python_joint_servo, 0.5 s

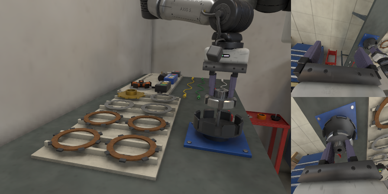R joints 59 84 -78 136 74 -79 58, 319 -369 131, 0 0 -100, -10 -100 0, 33. L joints 98 10 -82 98 100 -98 89, 446 -50 341, 0 0 -100, 0 -100 0, 94. Torso joints 305. Base. Camera 851 -408 249, -92 -27 -27, -29 96 2
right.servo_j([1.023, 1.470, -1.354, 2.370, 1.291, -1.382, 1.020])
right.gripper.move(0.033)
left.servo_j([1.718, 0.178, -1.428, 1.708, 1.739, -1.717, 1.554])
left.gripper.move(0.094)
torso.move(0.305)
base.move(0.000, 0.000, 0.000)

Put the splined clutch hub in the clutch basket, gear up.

right.servo_j([0.993, 1.457, -1.371, 2.350, 1.253, -1.352, 1.021])
right.gripper.move(0.024)
left.servo_j([1.718, 0.178, -1.428, 1.707, 1.739, -1.717, 1.553])
